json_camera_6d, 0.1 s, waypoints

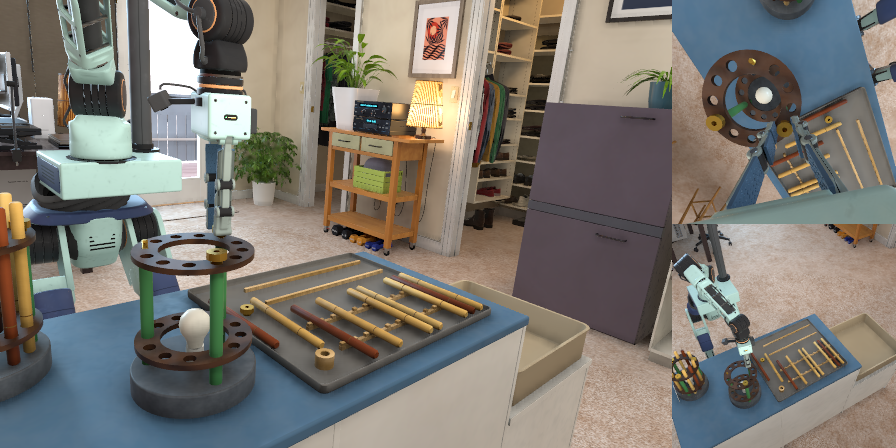R -177 -9 729, -7 96 26, -50 -26 82, 26. Base. Camera 1131, 7 -96 -25
{"arm": {"position": [-0.177, -0.009, 0.729], "rotation": [-0.861, 0.067, -0.505, -0.504, -0.257, 0.825], "gripper": 0.026}, "base": [0.000, 0.000, 0.000]}

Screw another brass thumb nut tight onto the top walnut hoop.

{"arm": {"position": [-0.175, -0.009, 0.728], "rotation": [-0.996, -0.063, -0.061, -0.044, -0.252, 0.967], "gripper": 0.000}, "base": [0.000, 0.000, 0.000]}
